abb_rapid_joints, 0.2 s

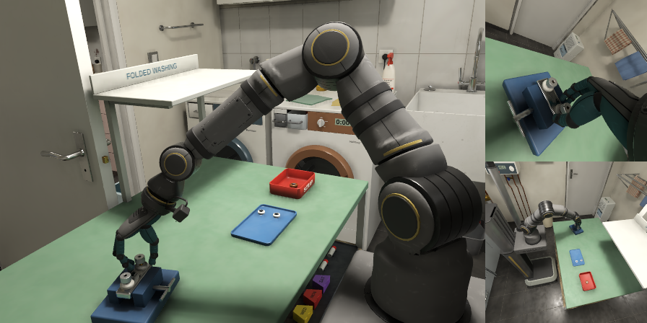R joints 34 38 48 105 -21 18 -20, 531 104 77, -2 -3 -100, 79 62 -4, 27, tips 13 20 105, 20 59 105, 6 59 105. Torso joints 582. Base. Camera 35 534 512, 48 -80 -36, -87 -49 -6
MoveAbsJ [34.2,37.9,47.7,105.4,-21.2,18.5,-20.3], vmax, fine, tool0;
g_MoveTo 27.0;
Set_thumb [12.8,19.7,104.7];
Set_index [19.5,59.4,105.4];
Set_middle [5.7,59.2,104.9];
Set_torso [582.0];
Set_base [0.0,0.0,0.0];

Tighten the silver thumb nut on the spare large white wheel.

MoveAbsJ [43.9,60.2,66.1,88.6,-24.5,45.5,-58.5], vmax, fine, tool0;
Set_thumb [12.7,19.8,104.7];
Set_index [19.3,59.5,105.6];
Set_middle [5.7,59.1,104.9];
